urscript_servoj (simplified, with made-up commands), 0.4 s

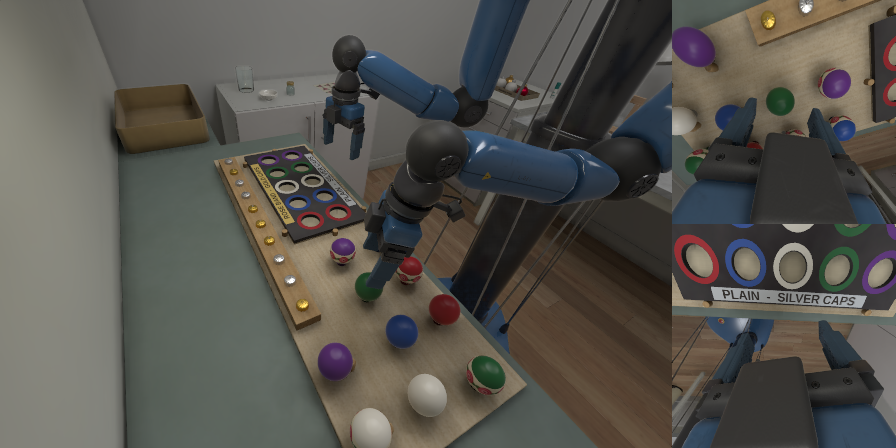R joints 41 -8 123 0 -114 -41, 298 -405 122, 0 0 -100, 0 -100 0, 94. L joints -31 22 82 3 -93 -11, 530 -70 114, 14 -15 -98, -68 -73 1, 75. Torso joints 808. Base. Camera 836 129 511, -53 -53 -66, -74 67 7
right: servoj([0.7159, -0.1440, 2.1403, -0.0006, -1.9960, -0.7166])
right: rq_move(0)
left: servoj([-0.5443, 0.3881, 1.4327, 0.0539, -1.6189, -0.1938])
left: rq_move(52)
set_torso([0.808])
set_base([0.000, 0.000, 0.0000])

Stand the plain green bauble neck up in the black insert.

left: servoj([-0.5358, 0.3633, 1.4208, 0.0753, -1.5520, -0.3097])
set_base([0.000, 0.000, 0.0001])
